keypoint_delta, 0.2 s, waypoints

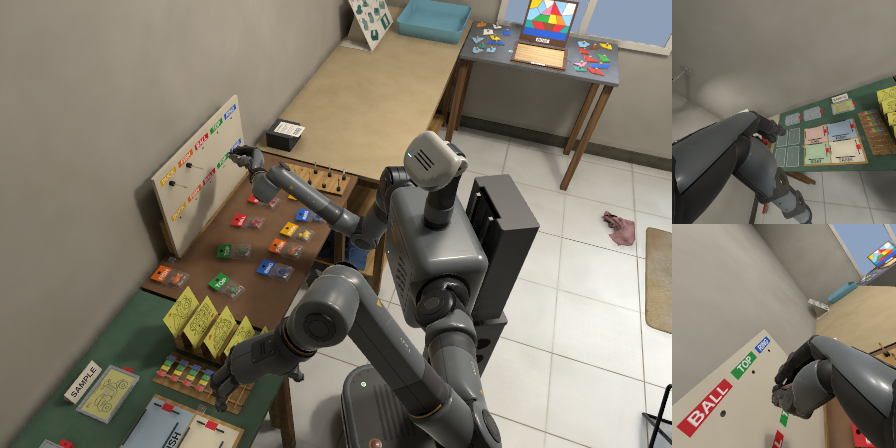R -323 1040 1340, -86 18 48, 47 -9 88, 7, tips 17 32 123, 24 57 124, 6 55 125, -13 51 121. L -110 744 378, 0 100 0, 99 0 15, 96, tips 17 13 122, 29 -106 123, 6 -107 125, -18 -107 121. Base. Camera 2098, 1 71 70, 100 -1 0

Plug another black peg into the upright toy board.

R480503489493459491484464480t501509498i500495498m500496498r500501500 L500500501
